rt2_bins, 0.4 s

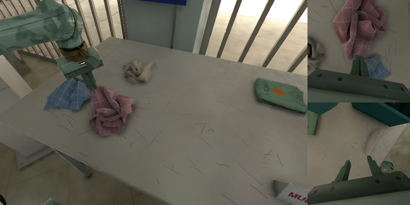R 462 -235 191, 0 0 -100, -82 -58 0, 50. L 478 366 85, 5 -1 -100, -84 53 -5, 2. Base. Head 22 48. Camera 210 30 417, 62 25 -74, 37 -93 0

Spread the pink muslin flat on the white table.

0 128 128 128 128 128 128 139 135 104 180 127 117 144 255 128 128 128 128 128
